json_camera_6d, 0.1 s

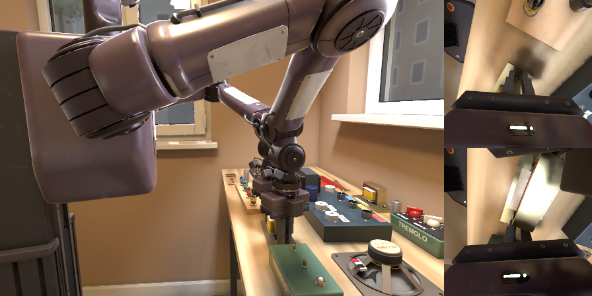R 152 225 593, 1 99 15, 90 -8 42, 10. L 148 205 717, 2 99 16, 90 -9 42, 15. Base. Camera 338, -2 -99 -15
{"right": {"position": [0.152, 0.225, 0.593], "rotation": [-0.432, -0.130, 0.893, 0.902, -0.077, 0.425], "gripper": 0.010}, "left": {"position": [0.148, 0.205, 0.717], "rotation": [-0.431, -0.135, 0.892, 0.902, -0.087, 0.423], "gripper": 0.015}, "base": [0.000, 0.000, 0.000]}

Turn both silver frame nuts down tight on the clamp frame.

{"right": {"position": [0.150, 0.224, 0.593], "rotation": [-0.140, -0.144, 0.980, 0.990, -0.041, 0.136], "gripper": 0.000}, "left": {"position": [0.150, 0.205, 0.717], "rotation": [-0.140, -0.153, 0.978, 0.990, -0.043, 0.135], "gripper": 0.000}, "base": [0.000, 0.000, 0.000]}
